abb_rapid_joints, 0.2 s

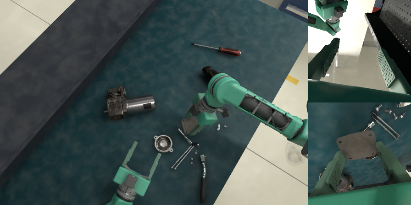R joints -8 -43 84 59 56 -105 -4, 432 -81 81, 14 41 -90, -74 65 18, 64. L joints 13 -10 40 55 139 -114 120, 489 109 187, 18 -96 20, 98 20 5, 78. Torso joints 308. Base. Camera 354 202 1033, 24 -27 -93, -79 -61 -3
T_ROB_R: MoveAbsJ [-7.9,-43.3,84.1,58.5,56.3,-105.3,-3.7], vmax, fine, tool0;
T_ROB_R: g_MoveTo 64.4;
T_ROB_L: MoveAbsJ [13.3,-9.8,39.6,55.2,139.3,-114.5,120.5], vmax, fine, tool0;
T_ROB_L: g_MoveTo 78.0;
Set_torso [307.9];
Set_base [0.0,0.0,0.0];

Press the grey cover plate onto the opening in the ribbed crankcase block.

T_ROB_R: MoveAbsJ [-6.3,-37.1,84.5,53.7,66.2,-108.5,6.4], vmax, fine, tool0;
T_ROB_R: g_MoveTo 53.9;
T_ROB_L: MoveAbsJ [12.2,-10.4,40.8,54.9,138.5,-112.8,119.6], vmax, fine, tool0;
Set_torso [306.9];
Set_base [0.0,0.1,0.0];
